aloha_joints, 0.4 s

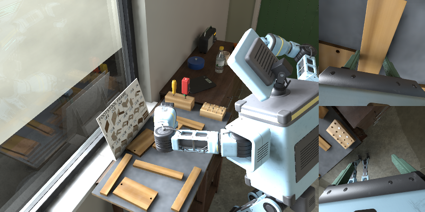R joints 124 60 -86 112 105 -104 54, 418 -302 1138, -1 0 -100, 0 -100 0, 110. L joints 98 42 -95 88 83 -78 -25, 530 250 885, 0 0 -100, -95 -31 0, 64. Torso joints 470. Base. Camera -410 1015 2078, 62 -47 -62, -62 -78 -4
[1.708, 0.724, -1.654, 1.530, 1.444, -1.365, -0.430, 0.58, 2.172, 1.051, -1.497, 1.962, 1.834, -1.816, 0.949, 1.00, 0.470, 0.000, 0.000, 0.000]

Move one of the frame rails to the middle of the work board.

[1.669, 0.718, -1.661, 1.515, 1.412, -1.324, -0.438, 0.49, 2.171, 1.052, -1.497, 1.962, 1.834, -1.816, 0.949, 1.00, 0.470, 0.000, 0.000, 0.000]
